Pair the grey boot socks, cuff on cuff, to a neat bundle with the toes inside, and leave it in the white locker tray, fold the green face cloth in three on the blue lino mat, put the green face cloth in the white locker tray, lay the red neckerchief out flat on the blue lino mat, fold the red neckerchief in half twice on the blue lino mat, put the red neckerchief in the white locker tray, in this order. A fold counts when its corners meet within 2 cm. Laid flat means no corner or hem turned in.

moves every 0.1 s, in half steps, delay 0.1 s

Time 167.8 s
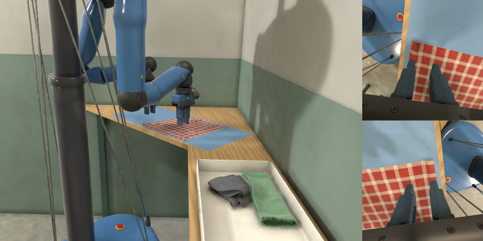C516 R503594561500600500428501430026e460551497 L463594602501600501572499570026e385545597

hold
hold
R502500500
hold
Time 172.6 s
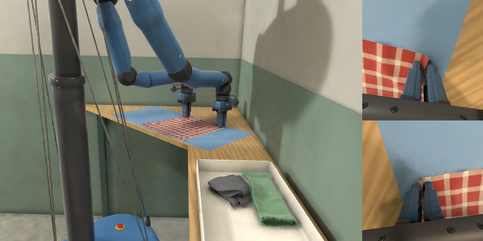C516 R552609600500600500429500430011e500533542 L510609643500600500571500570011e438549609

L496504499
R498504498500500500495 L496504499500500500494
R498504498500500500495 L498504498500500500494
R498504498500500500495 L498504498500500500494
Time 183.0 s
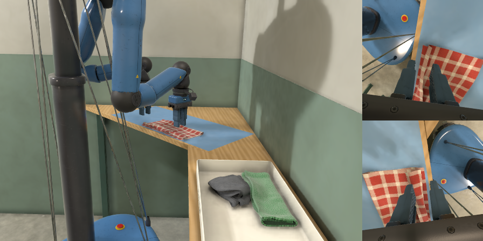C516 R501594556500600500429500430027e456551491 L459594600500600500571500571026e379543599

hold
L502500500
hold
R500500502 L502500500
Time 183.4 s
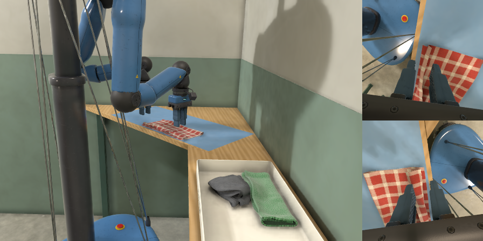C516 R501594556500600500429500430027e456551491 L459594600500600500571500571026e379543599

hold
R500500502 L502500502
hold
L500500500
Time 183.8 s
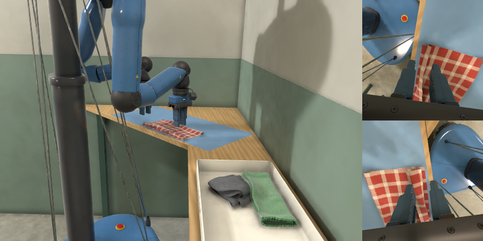C516 R501594556500600500429500430027e456551492 L459594600500600500571500571026e380543599

hold
R505504505498500500493
R518512515
R525518521498500502487
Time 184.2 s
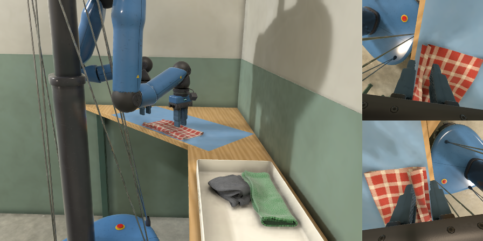C516 R502594557500600499429500430027e457551492 L459594600500600500571500571026e380543599

R526520523
R523522522498502500490
R523522520
R520524516
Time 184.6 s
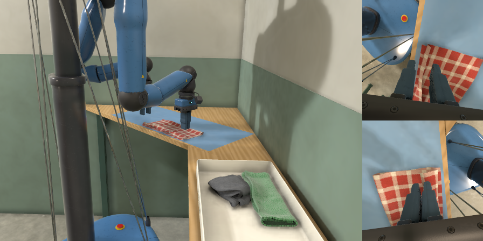C516 R508599562499600498428498430007e461552498 L459594600500600500571500571026e380543599

R513528512500500502500
R508530507
R502534502
R500528500
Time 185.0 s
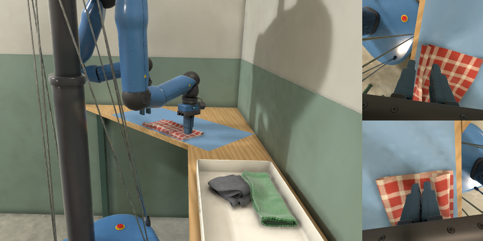C516 R510606564498600498428497430007e463552502 L459594600500600500571500571026e380543599

hold
R495502497500500500517
R490502490
R486500485500500500536
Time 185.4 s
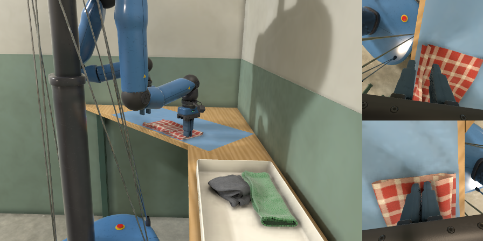C516 R510608564498600498428497430007e463552501 L459594600500600500571500571026e380543599

R484500485
R484502485500500500538
R484500485
R484500485500500500528
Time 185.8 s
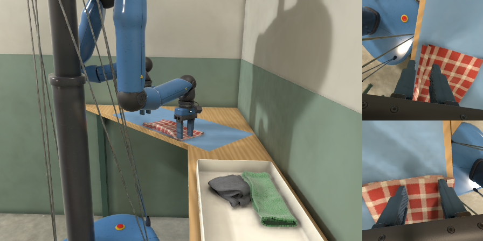C516 R506608560498600498428498430059e460551498 L459594600500600500571500571026e380543599

R484502485
R490500490
R495500495
R492486492500500500490
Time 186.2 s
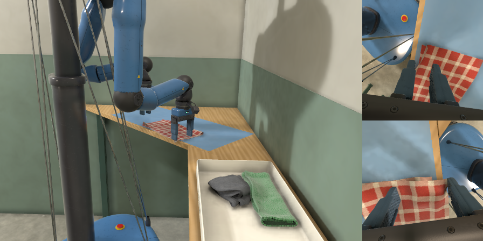C516 R504608558499600498428498430080e458551494 L459594600500600500571500571026e380543599

R482458482500500500490 L500500500
R474438475502500500460
R469434472502500498460
R477448478502500498467
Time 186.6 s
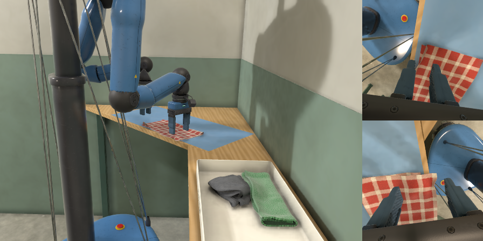C516 R500598554499600499428499430068e455551490 L459594600500600500571500571026e380543599

R490476490
hold
hold
hold
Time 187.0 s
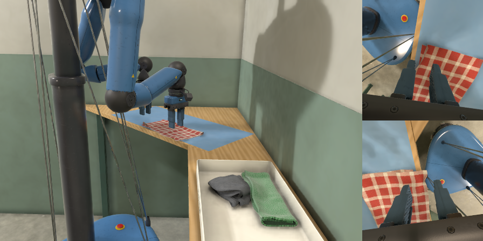C516 R497594551500600500428500430038e453550486 L459594600500600500571500571026e380543599

hold
hold
R496524499500500500496 L502524498
R492550500500500500493 L503546495500502500500
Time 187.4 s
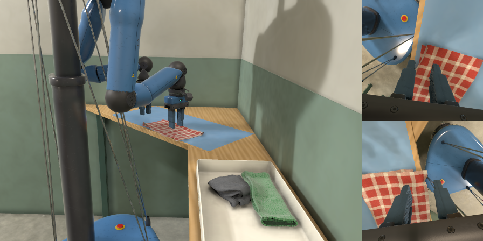C516 R497594552500600500428500430038e453550487 L459594600500600500571500571026e380543599

R492554500 L503550495
R494548499 L502546498
R496538499 L502536500
R498526498 L500526500
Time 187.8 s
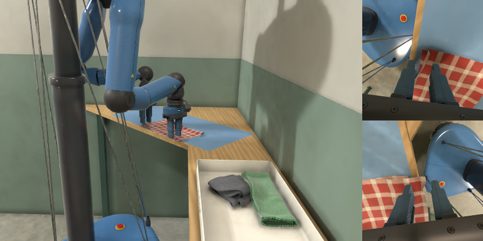C516 R496606551500600500428500430031e452549485 L460605599500600500571500570026e380543600

R498514500
R500504502500500500494 L498504500500502500495
R503498503 L502500500
R505500505500500500493 L502500502500500500490
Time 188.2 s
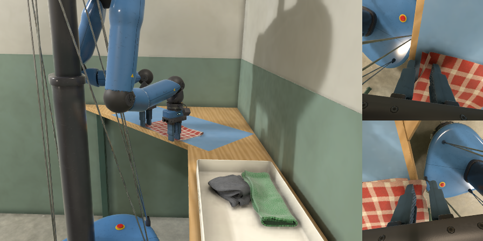C516 R496608552500600500428500430025e452549484 L460608599500600500572500569026e380543600

R507500505 L505498503
R507500505500500500494 L505500505500500500494
R506500507 L503500503
R506500507500500500497 L503500503
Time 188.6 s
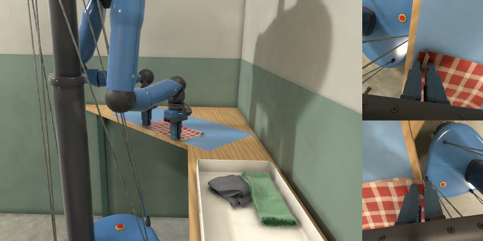C516 R497608553500600500428500430012e453550486 L461608600500600500572500569011e381544599

R503498503500500500494
R500498502500500500504
R500500500
L500498500500500500495
L500498500500500500489
